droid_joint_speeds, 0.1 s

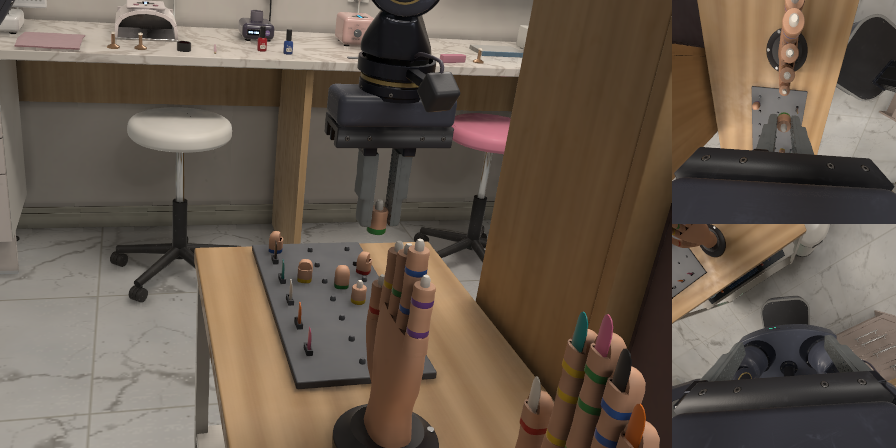R joints -39 15 22 77 -16 106 59, 287 -2 443, 0 0 -100, 0 -100 0, 110. L joints 10 26 1 82 -22 70 -68, 499 344 206, 0 1 -100, -91 -42 0, 18. Torso joints 507. Camera 552 -333 493, -12 90 -41, 98 18 9

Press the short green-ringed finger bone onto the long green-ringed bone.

[0.00, 0.00, 0.00, 0.00, 0.00, 0.00, 0.00, 0.00, -0.31, 0.05, 0.14, -0.38, 0.06, 0.38, 0.20, 1.00, 0.000]
